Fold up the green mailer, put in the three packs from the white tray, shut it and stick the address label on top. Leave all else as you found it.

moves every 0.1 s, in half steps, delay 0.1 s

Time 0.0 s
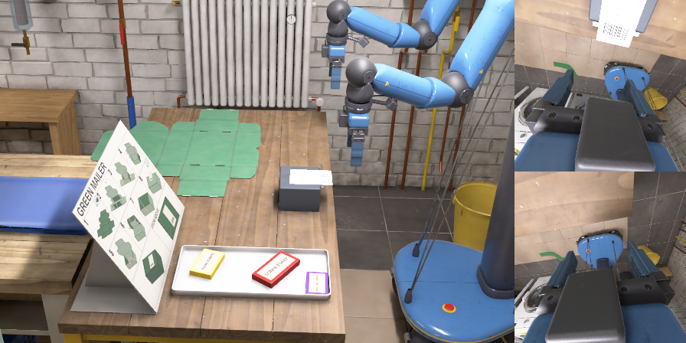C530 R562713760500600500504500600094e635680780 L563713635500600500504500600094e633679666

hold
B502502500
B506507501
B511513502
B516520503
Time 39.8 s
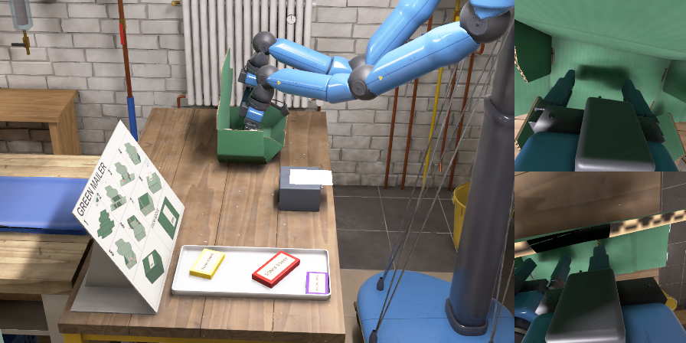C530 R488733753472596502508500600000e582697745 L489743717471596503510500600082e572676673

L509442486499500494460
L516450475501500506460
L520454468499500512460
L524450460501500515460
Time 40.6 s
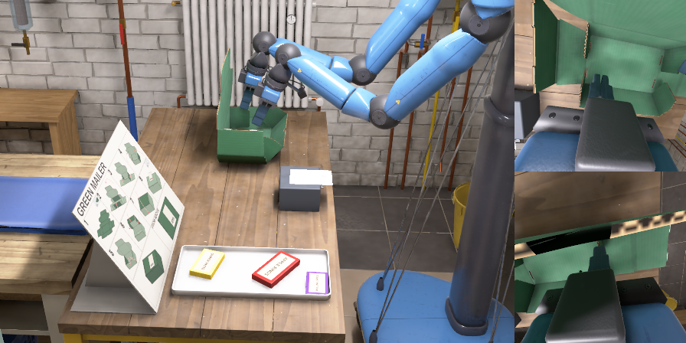C530 R488733753472596502508500600000e582697745 L501723698462592504510500599000e589696658

L510526465
L496526493
L494522499
L482516498499498494500
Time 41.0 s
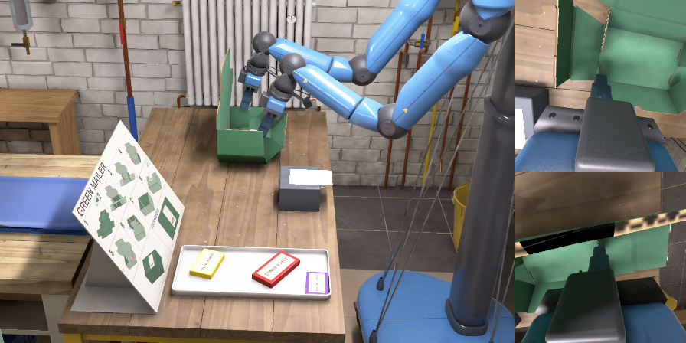C530 R488733753472596502508500600000e582697745 L502728693463593503510500599000e591698655

L461516499498500483500
L449522498498500475500
L451526499498500475500
L461528501497500477500
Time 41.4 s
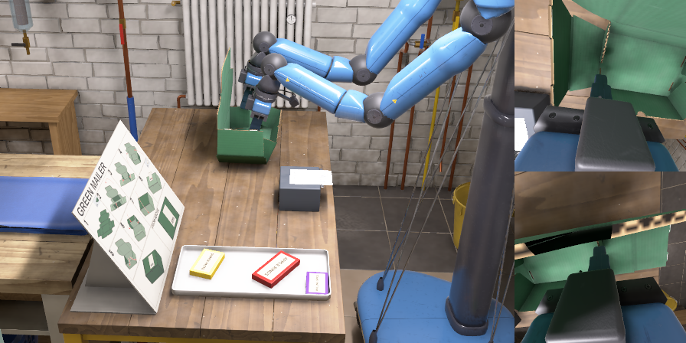C530 R488733753472596502508500600000e582697745 L493731693478597502510500600000e577687659

L469528503499500479500
L477522501500500484500
L487514501
L496508501499500498500
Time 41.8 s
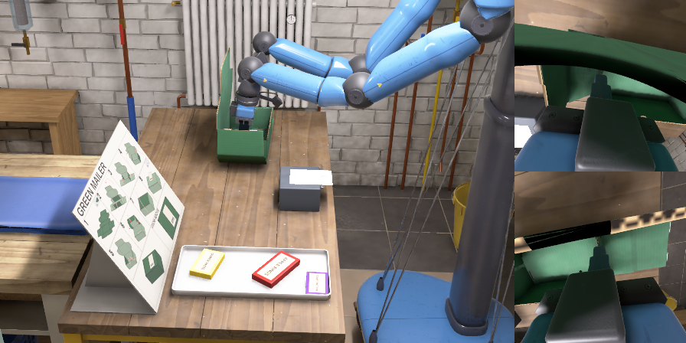C530 R488733753472596502508500600000e582697745 L488735693490599501510500600000e567677661

hold
hold
L498508501
R498506500 L498510501
R502496499499502496500
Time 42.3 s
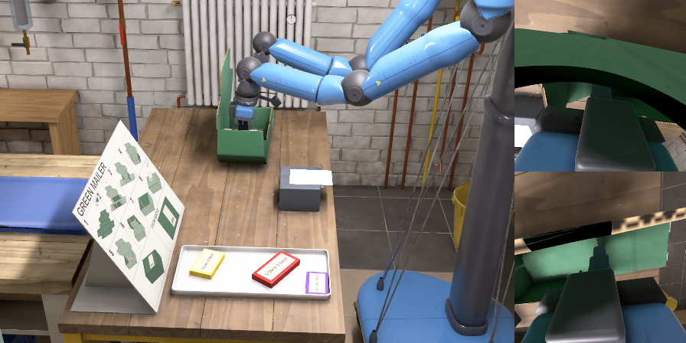C530 R488733753471596502508500600000e582697745 L488735693490599500510501600000e567676662

R507488497500502492500
R516494493499500479500 L498510500
R527506492497500469500
R517514496497500477500
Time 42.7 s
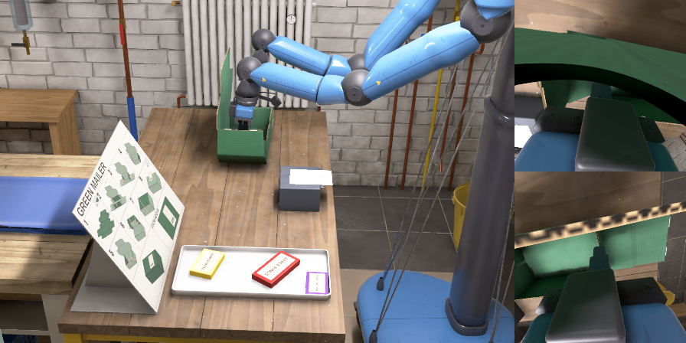C530 R492732752482598502509500600000e578694745 L488735694490599500510501600000e567676662

R504520499
R498518500
R498514500 L498502500
L498462500501500502500
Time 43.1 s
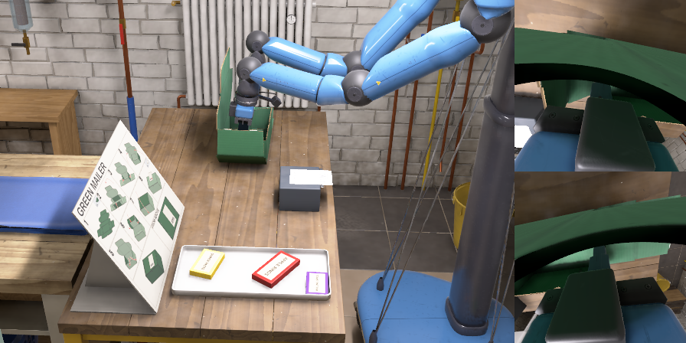C530 R493735751489599501509500600000e577694745 L488735693490599500510501600000e567676662

R500512500 L498414500504500507500
L501402496512498517500
L504414493520498527500
L502434476529496527500
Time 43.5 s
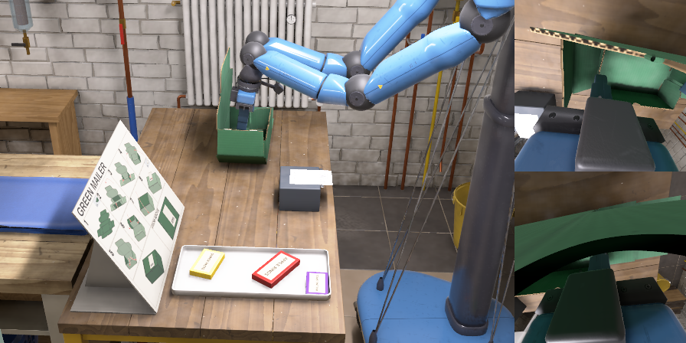C530 R493735751489599501509500600000e577694745 L488718693480598507509495599000e572683658

L497458444543496516500
L492480418554498504500
L489492407558500497500
L490508418557500495540
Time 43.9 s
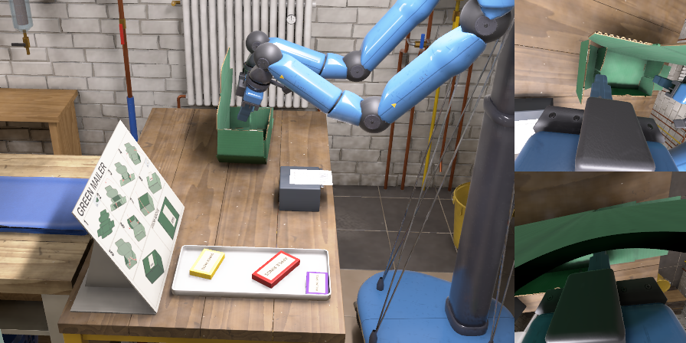C530 R493735751489599501509500600000e577694745 L488710679470587538509462592000e577692641

L494536447552500496540
L497556470548500497540
L496566481546500496540
L496568489542500497540
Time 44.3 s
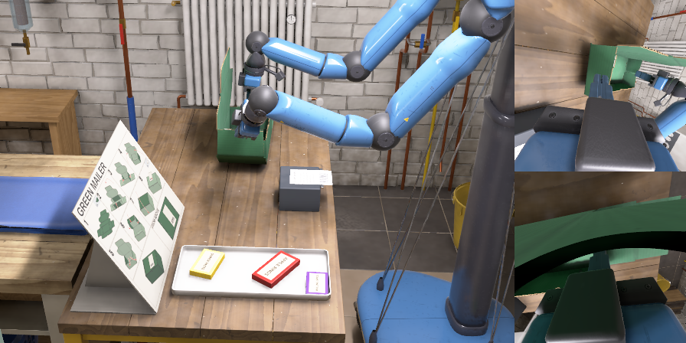C530 R493735751489599501509500600000e577694745 L487718668473567570507429570016e581695630

L500570502533500497537
L500558510523498497500
L498532508513498499500
L499512504
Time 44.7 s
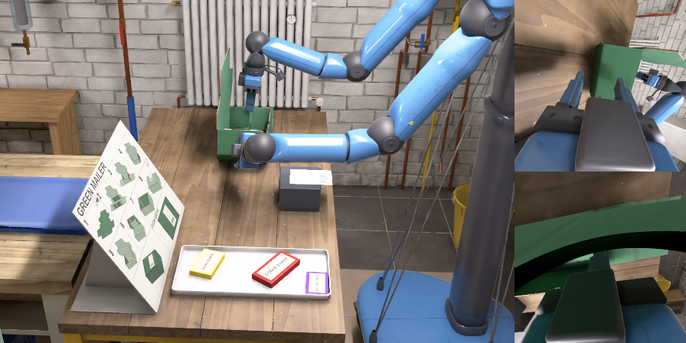C530 R493735751489599501509500600000e577694745 L487731668474550582505415553060e581695628

L500504502
hold
hold
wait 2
L498502501
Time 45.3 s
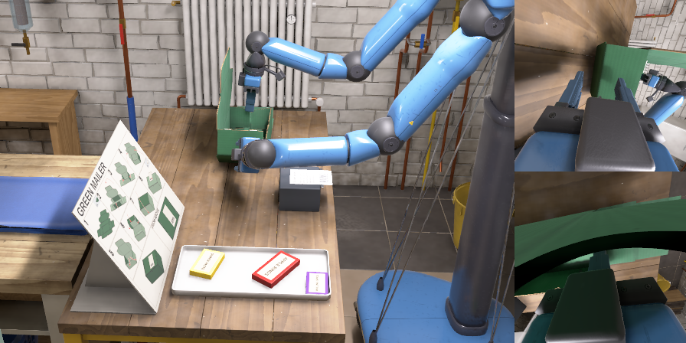C530 R493735751489599501509500600000e577694745 L487732669473549583505415552060e581695628

L495502503
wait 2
L498502500
hold
R501510502 L499500512
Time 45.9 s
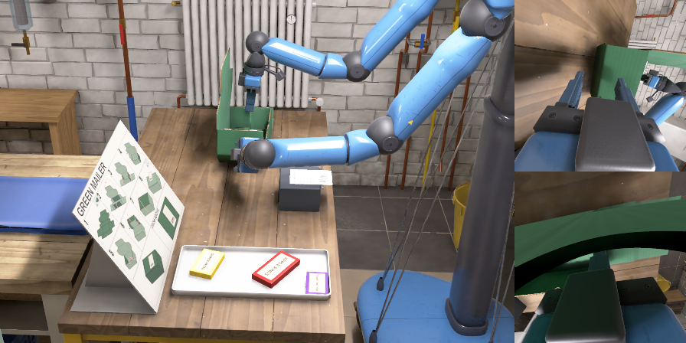C530 R493735751489599501509500600000e577694745 L486732669473549583505415552060e580694628

R501508502 L500498535
R502506500 L502498552
L505498559498500500500
L506500561494500501500
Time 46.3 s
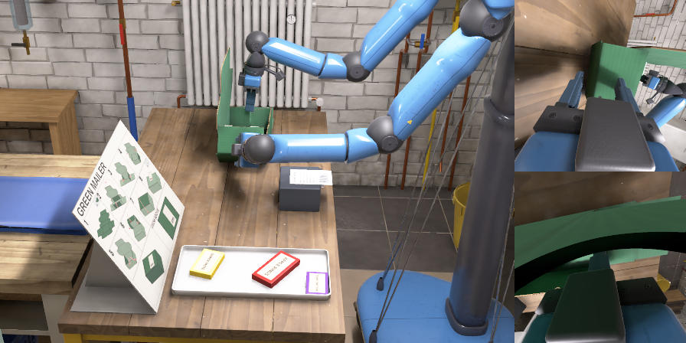C530 R493735751489599501509500600000e577694745 L487732679474549583504415552060e582696632

L506502563489500502500
L507506569483500502500
L507508578477500503500
L505508569473500502500
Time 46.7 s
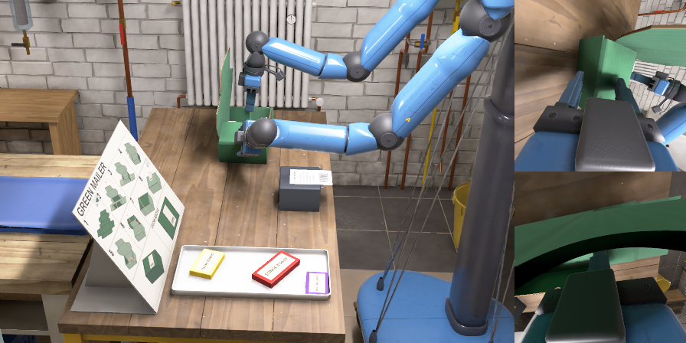C530 R493735751489599501509500600000e577694745 L488733694472559576506422562060e584696639

L502504537473500502500
L501500515477502501500
L499502504485500501500
L500500502494500501500
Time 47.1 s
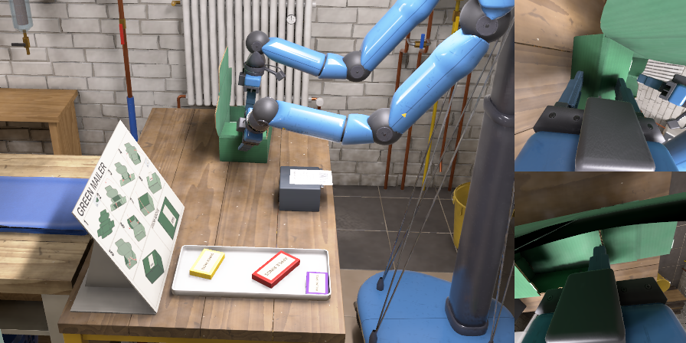C530 R493735751489599501509500600000e577694745 L489733699472571565507434575060e583696644

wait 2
R500506502
R500504502
hold
R500504500
hold
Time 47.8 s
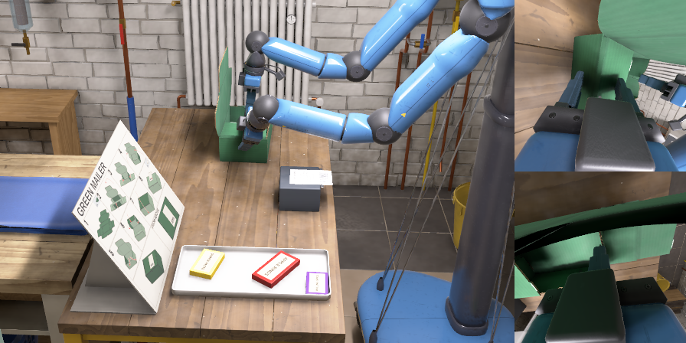C530 R493735751489599501509500600000e577694745 L489733699472571565507434575060e583696644

hold
R500502500
R500500500
hold
R500500500
hold
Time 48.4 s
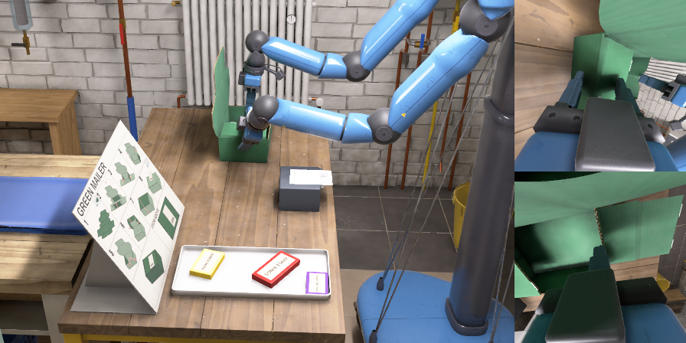C530 R493734751489599501509500600000e577694745 L489733699472571565507434575060e583696644

hold
R500506500 L501512504473500502490
L503522507445500506490
L501524504437500506487
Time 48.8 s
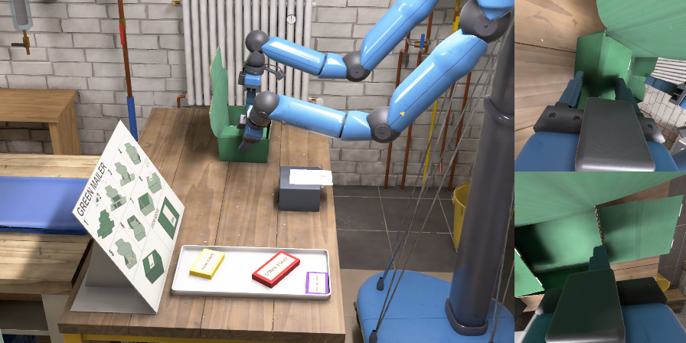C530 R493734751489599501509500600000e577693745 L489735699471579554508445583060e583695646

L500528500439500504481
L499528498446500504500
L497528495454500506460
R500508500 L493526494467498509460
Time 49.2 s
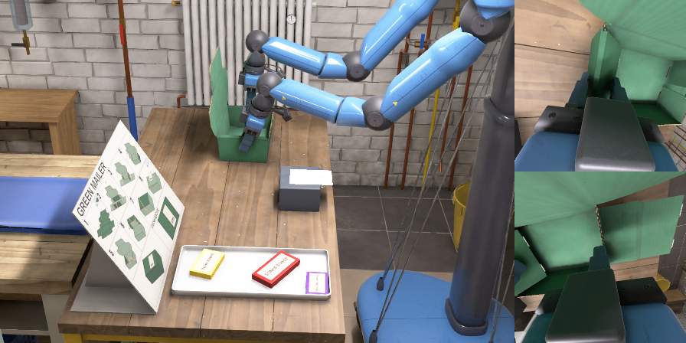C530 R493734751489599501509500600000e577693745 L489741699467593513509490599029e580691657

L493522496481500512490
L491522496487500513491
L489528495486498515492
L490530489483500510492
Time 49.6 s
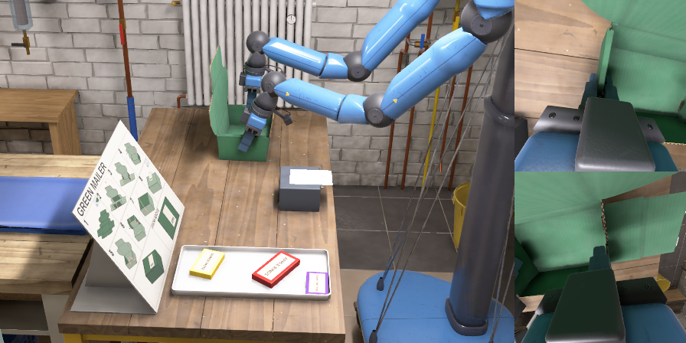C530 R494735751489599501509500600000e577694745 L488742698458591503509501600017e582691659

L491532484481500504492
L494528482485498501492
L494528482490498500492
hold
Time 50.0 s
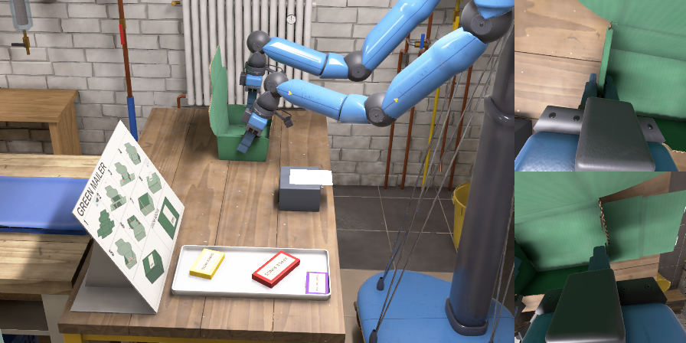C530 R494735752489599501509500600000e577694745 L487743697456590498510508599016e583691660

hold
hold
hold
L497524487
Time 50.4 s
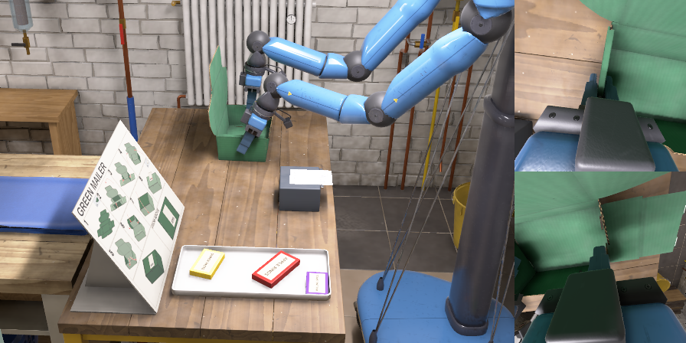C530 R494735751489599501509500600000e577694745 L487743697456590497510508599015e583691660

hold
hold
hold
hold
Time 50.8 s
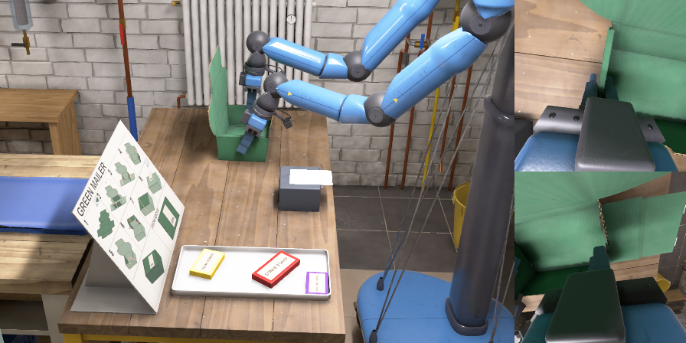C530 R493735751489599501509500600000e577694745 L487743696456590497510508599015e583691660

R492504498
R490504498
hold
hold
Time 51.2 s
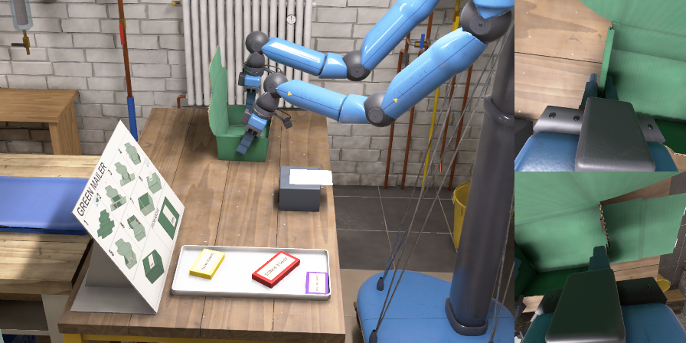C530 R493735751489599501509500600000e576693745 L487743696456590497510508599015e583691660

hold
R499486498 L493518494
R500472500 L488514499494500499507
R502482511 L490514500
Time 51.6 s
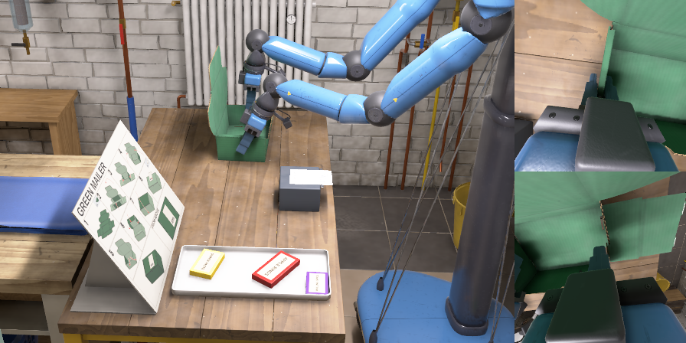C530 R493731751489599501509500600000e576693745 L486743696456590497510509599015e582690661

R505500522
R504516517
R500522508
R494518501
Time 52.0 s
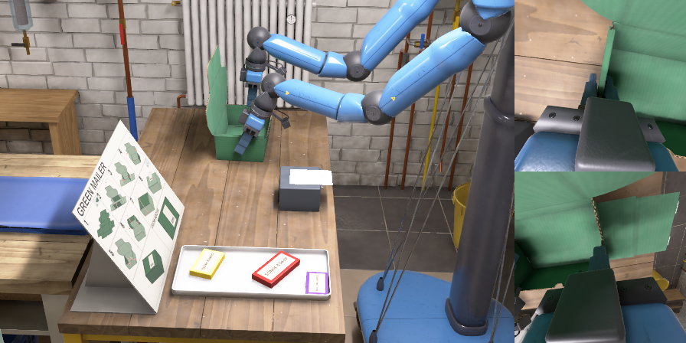C530 R494733754489599501509500600000e577694746 L485743696456590495510510599016e581690661

R490518500 L498514500
R487520501
R487522503
R489520504
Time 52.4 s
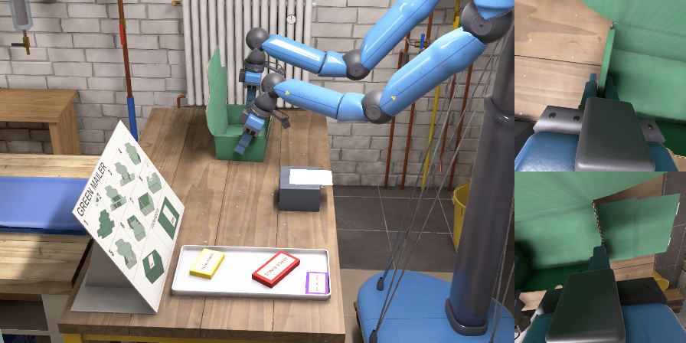C530 R493733754489599501509500600000e576693746 L485743696456590496510510599016e581689661

hold
hold
hold
L494522501498500500500
L489528502498502500500
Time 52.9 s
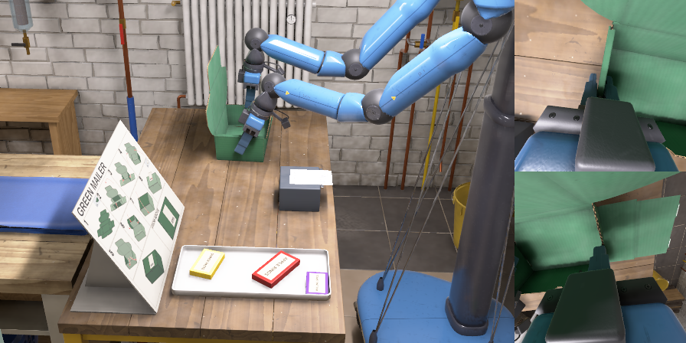C530 R493733754489599501509500600000e576692746 L485744696456590496510510599016e581689661

L490532500
L492530498
L494530499
L497530497
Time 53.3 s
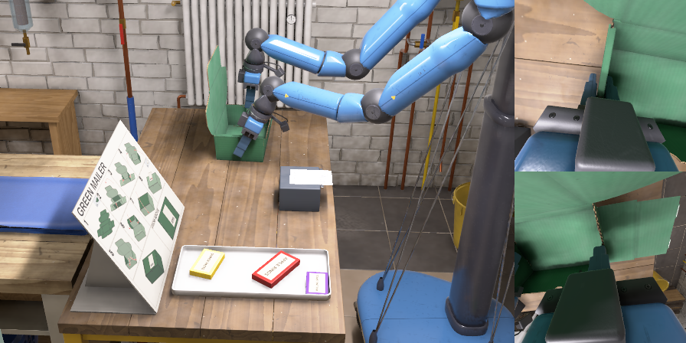C530 R492733754489599501509500600000e576693746 L484746697455589497511509599017e580689661

L497528497
L497530497
L497534497
L497536497
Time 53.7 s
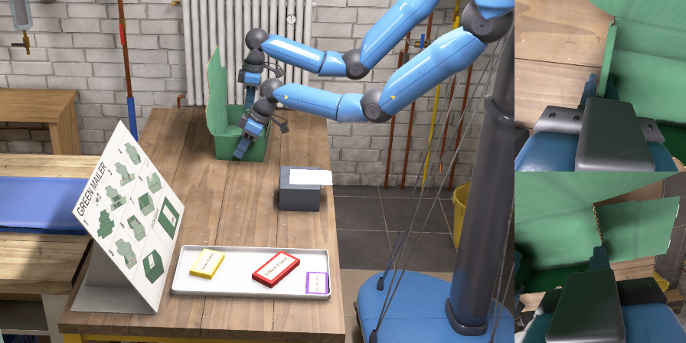C530 R492733754489599501509500600000e576693746 L484747697455589497511509599017e580689661

L497538497
L497542497
L497542497
L497542497
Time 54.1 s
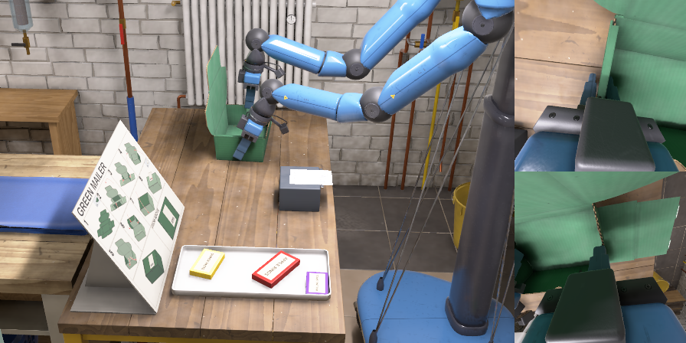C530 R492734754488599501509500600000e576693746 L484748697456590497511509599017e579688662

L497542497
hold
L497542497
hold
R496516501500500498500 L497540497
R496514501501502506500 L496528499
R496514501501504515500 L496516499
R496512501502504519500 L496514501
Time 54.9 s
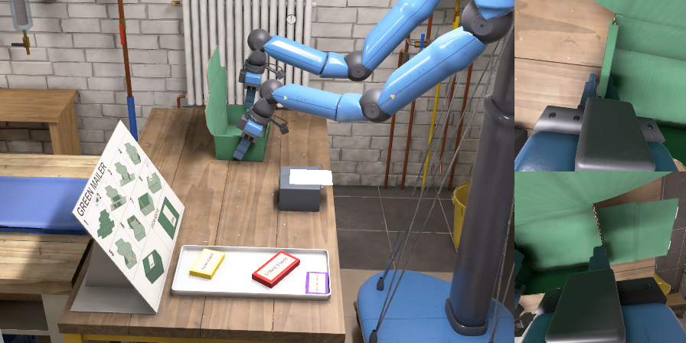C530 R492734754482598502510500600000e579695746 L484748697456590497511509599017e580689661

R496512501502502519500
R496512501501500513500
R493512503 L498514500
R493514503
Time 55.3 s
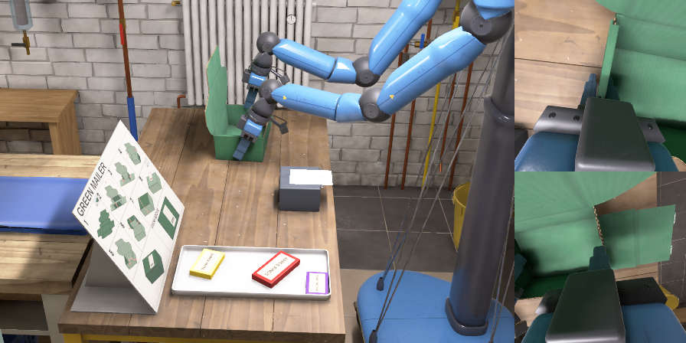C530 R491734754472596503511500599000e584698745 L484748697457590497511509599017e579688661

R493512503
L498520500
L499526498
L499530498
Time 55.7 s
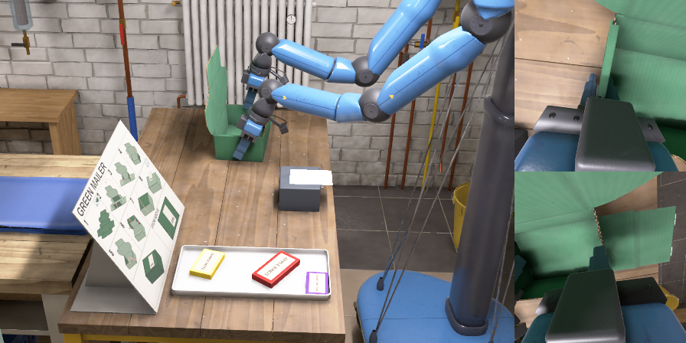C530 R491734754472596503511500599000e584698745 L484748697457590497511509599017e579688662

L499534498
L497538497
L497540497
hold
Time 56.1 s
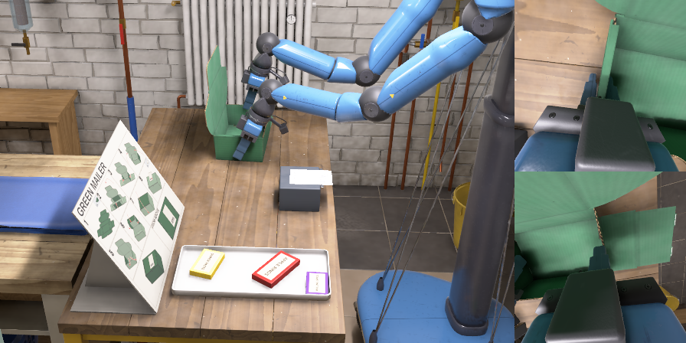C530 R491734754471596503511500599000e584698745 L484748697457590497511509599017e579688662

hold
R496510501499500487500 L498528500
R498510501497502479500 L498516501496502501500
R500510502497502477500 L498514501
